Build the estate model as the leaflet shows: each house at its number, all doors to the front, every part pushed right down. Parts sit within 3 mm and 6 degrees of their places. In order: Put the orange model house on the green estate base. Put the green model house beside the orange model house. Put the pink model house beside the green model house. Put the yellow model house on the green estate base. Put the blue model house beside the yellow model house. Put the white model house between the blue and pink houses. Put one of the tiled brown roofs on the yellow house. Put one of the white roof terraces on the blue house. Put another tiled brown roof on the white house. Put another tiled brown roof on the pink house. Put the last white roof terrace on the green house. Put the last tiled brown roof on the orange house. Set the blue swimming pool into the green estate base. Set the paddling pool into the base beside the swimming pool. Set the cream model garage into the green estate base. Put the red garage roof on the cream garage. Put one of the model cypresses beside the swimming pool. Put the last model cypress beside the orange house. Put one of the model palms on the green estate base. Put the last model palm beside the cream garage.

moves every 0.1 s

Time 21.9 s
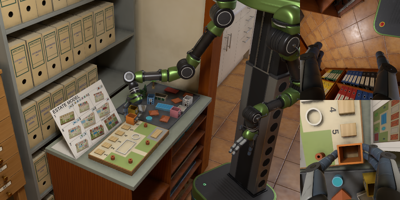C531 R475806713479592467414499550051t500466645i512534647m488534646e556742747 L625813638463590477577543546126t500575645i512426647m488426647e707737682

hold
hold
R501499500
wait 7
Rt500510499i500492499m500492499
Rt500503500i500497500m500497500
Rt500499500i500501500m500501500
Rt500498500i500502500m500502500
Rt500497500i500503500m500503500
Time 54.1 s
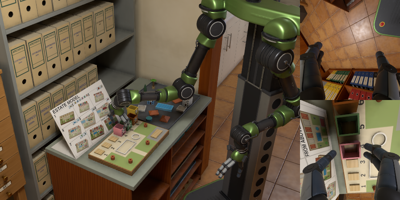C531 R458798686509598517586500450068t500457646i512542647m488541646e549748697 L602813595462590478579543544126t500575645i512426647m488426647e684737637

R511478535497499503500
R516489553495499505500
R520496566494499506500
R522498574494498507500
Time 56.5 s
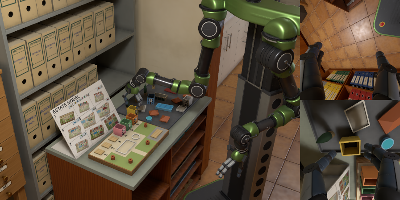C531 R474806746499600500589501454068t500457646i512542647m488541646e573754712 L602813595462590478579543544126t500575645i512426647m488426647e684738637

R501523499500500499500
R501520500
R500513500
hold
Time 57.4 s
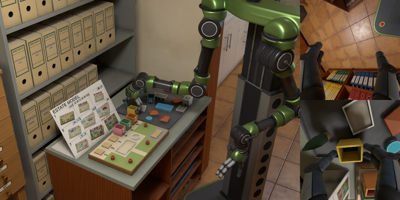C531 R474812746500600500589500454060t500461646i512538647m488538646e572754712 L602813595462590478579543544126t500575645i512426647m488426647e684738637

Rt500505499i500496500m500496500
Rt500509498i500493499m500492499
Rt500516497i500488498m500487498
Rt500513497
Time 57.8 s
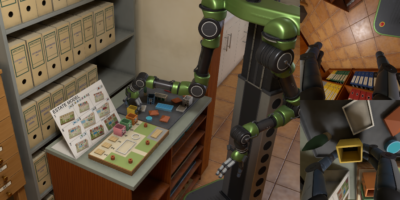C531 R474812746500600500589500454052t500466645i512534646m488534646e572754712 L602813595462590478579543544126t500575645i512426647m488426647e684738637

Rt500513497i500489498m500488498
hold
hold
R501494500
R501487499
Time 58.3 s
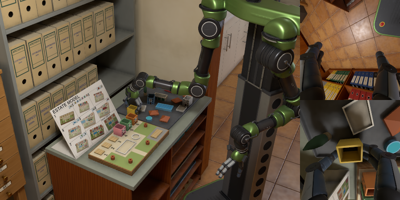C531 R474812746500600500589500454051t500466645i512534646m488534646e572754712 L602813595462590478579543544126t500575645i512426647m488426647e684738637

R499472494
R495457486
R488445468500501499500
R481440451
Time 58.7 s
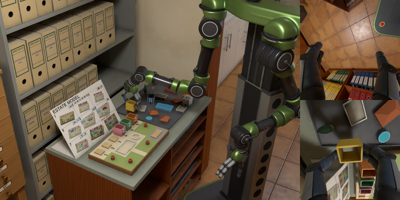C531 R472797740500600500589500453051t500466645i512534646m488534646e571754711 L602813595462590478579543544126t500575645i512426647m488426647e684738637

R475447436
R472458429
R471474426499501500500
R471487425
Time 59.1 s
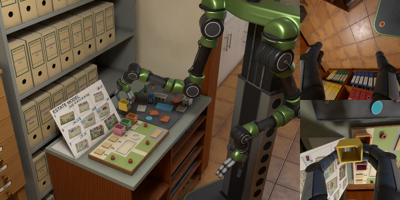C531 R463784716500600501588500453051t500466645i512534646m488534646e562752709 L602813595462590478579543544126t500575645i512426647m488426647e684738637

R471495425
R471499426
R471499426499501500500
R472499426
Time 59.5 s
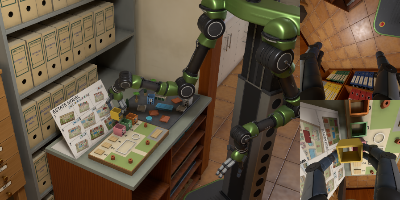C531 R453784691501600500588500452051t500466645i512534646m488534646e551749702 L602813595462590478579543544126t500575645i512426647m488426647e684738637

R472499426
R472499426
R472499426500501500500
R472500426
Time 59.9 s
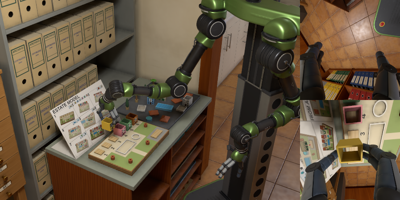C531 R443784665501600500587499451051t500466645i512534646m488534646e538742691 L602813595462590478579543544126t500575645i512426647m488426647e684738637

R472509429
R474520434
R481534449499500501500
R489542467
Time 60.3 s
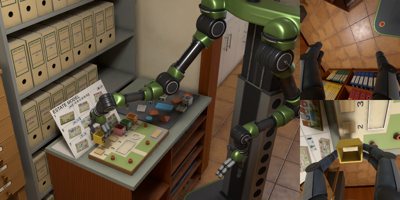C531 R435792644501600501587499451051t500466645i512534646m488534646e526729678 L602813594462590478579543544126t500575645i512426647m488426647e684737637

R496538485
R499527495
R500515500
R500508501
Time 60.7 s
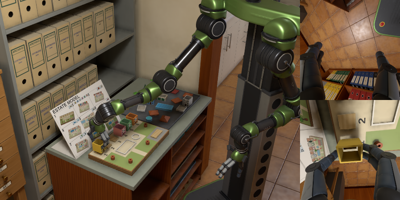C531 R434801641501600500587499451051t500466645i512534646m488534646e522724674 L602813595462590478579543544126t500575645i512426647m488426647e684737637

R501504501
R501503501
hold
hold
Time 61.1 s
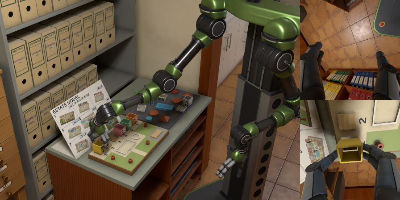C531 R434802641500600500587500451051t500466645i512534646m488534646e522724674 L602813595462590478579543544126t500575645i512426647m488426647e684737637

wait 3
R500500501
R500502501
R500504501
R501506501
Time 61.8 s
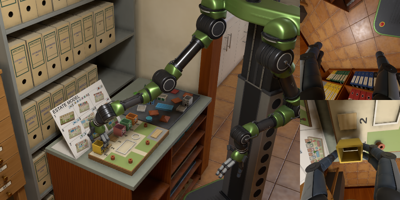C531 R434803642501600500587499451051t500466645i512534646m488534646e521723674 L602813595462590478579543544126t500575645i512426647m488426647e684737637

R501506500
R501505500
R501505500
hold
